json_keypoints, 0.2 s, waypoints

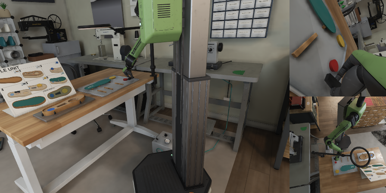R 156 -585 40, -37 -34 -86, 63 -78 4, 8, tips 15 30 125, 15 63 126, 6 44 70, -10 40 62. Base. Camera 280 897 464, -14 -91 -38, -98 18 -7
{"arm": {"points": [201.0, -544.1, 143.4, 147.3, -573.9, 39.4, 165.1, -596.1, 40.4], "thumb": [14.7, 29.9, 124.6], "index": [15.3, 62.9, 126.2], "middle": [6.4, 43.8, 70.3], "ring": [-10.2, 40.4, 62.1]}, "base": [0.0, 0.0, 0.000]}

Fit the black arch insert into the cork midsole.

{"arm": {"points": [231.0, -533.9, 157.5, 178.2, -568.2, 54.8, 189.0, -584.9, 56.8], "thumb": [15.1, 38.9, 122.6], "index": [16.7, 54.7, 123.6], "middle": [6.4, 43.8, 67.6], "ring": [-10.2, 40.9, 59.4]}}
